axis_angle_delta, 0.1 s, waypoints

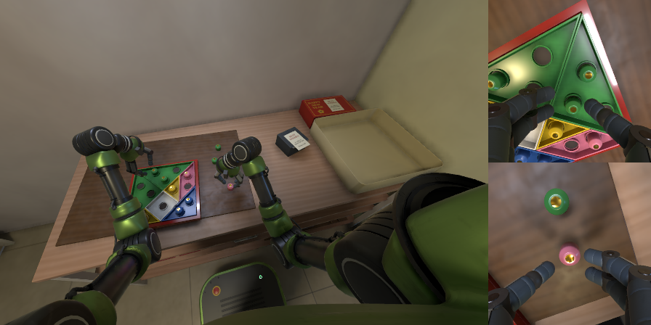R 486 -54 64, -1 0 -100, -39 -92 0, 33, tips 0 -25 145, 12 24 147, -12 25 147. L 609 271 120, 0 0 -100, 82 -57 0, 33, tips 0 25 146, 12 -25 146, -12 -25 147. Base. Camera 105 -18 714, 58 -15 -80, -25 -97 0

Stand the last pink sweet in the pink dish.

right position: 0.1 0.1 -2.3; gripper: 3.3; thumb: 0.0 0.0 0.0; index: 0.0 -0.1 0.0; middle: 0.0 0.0 0.0
left rotation: -0.15 0.10 -0.98 0.8; gripper: 3.2; thumb: 0.0 0.0 0.0; index: 0.0 -0.1 0.1; middle: 0.0 -0.1 0.0
base: 0.0 -0.1 0.0
